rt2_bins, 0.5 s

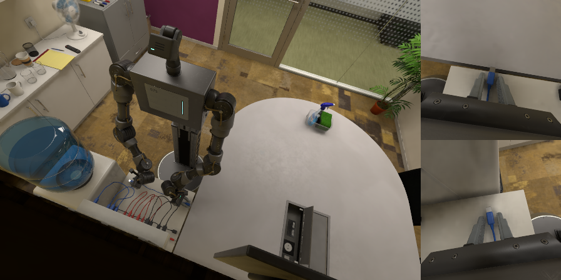R 389 -186 769, 5 -61 -79, -100 -8 0, 27. L 398 215 769, 3 61 -79, 100 -6 0, 27. Base. Camera 702 331 2128, -52 -8 -85, -33 94 11

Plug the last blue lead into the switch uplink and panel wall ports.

0 128 128 128 128 128 128 255 128 128 128 128 128 128 255 128 128 128
